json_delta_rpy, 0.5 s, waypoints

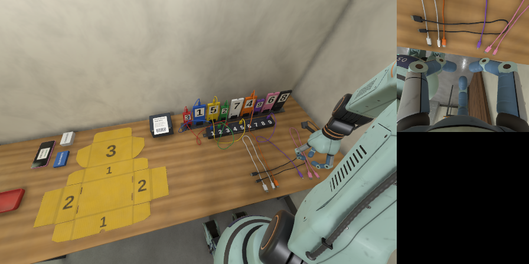R 189 -300 947, -16 4 -99, -39 -92 2, 26, tips 0 -21 132, 18 11 133, -18 11 132. Base. Camera 43 192 1509, 56 -14 -82, -24 -97 0

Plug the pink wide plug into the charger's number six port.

{"arm": {"position": {"x": -31.6, "y": -22.9, "z": 4.9}, "rotation": {"roll": -3.4, "pitch": 0.9, "yaw": -21.7}, "grip": 0.18, "thumb": {"thumb_x": 0.0, "thumb_y": -0.3, "thumb_z": -0.1}, "index": {"index_x": 0.5, "index_y": 0.2, "index_z": 0.0}, "middle": {"middle_x": -0.4, "middle_y": -0.1, "middle_z": -0.2}}, "base": {"forward": 0.0, "left": 0.1, "turn_left": 0.0}}
